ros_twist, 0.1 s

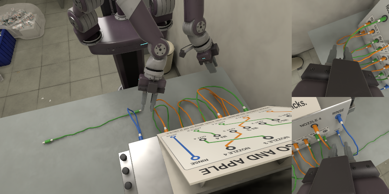R 525 -10 1086, 52 -33 -79, -30 -94 19, 25. L 414 325 1084, 31 48 -82, 84 -55 -1, 25. Base. Camera 780 -62 1625, -48 9 -87, 25 97 -4

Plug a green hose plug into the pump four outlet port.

right_twist: {linear: {x: -0.073, y: -0.211, z: -0.066}, angular: {x: 0.06, y: -0.11, z: -0.69}}
right_gripper: {position: 0.025}
left_twist: {linear: {x: -0.085, y: -0.202, z: -0.068}, angular: {x: 0.01, y: -0.01, z: 0.43}}
left_gripper: {position: 0.025}
cmd_vel: {linear: {x: 0.000, y: 0.000}, angular: {z: 0.00}}
